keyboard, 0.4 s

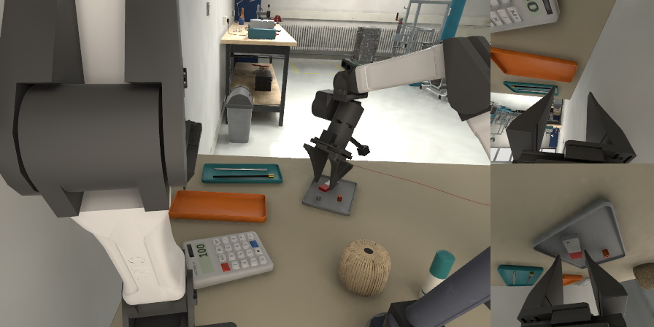R 215 405 681, -38 87 -33, 66 1 -75, 42. L -135 317 511, -4 85 52, -100 -7 2, 58. Camera 425, 2 47 88, 100 -3 0

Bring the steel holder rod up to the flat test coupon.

R> d15 r29 s6 k2 e22 l14 x1 L> d23 r41 w36 i1 q11 l11
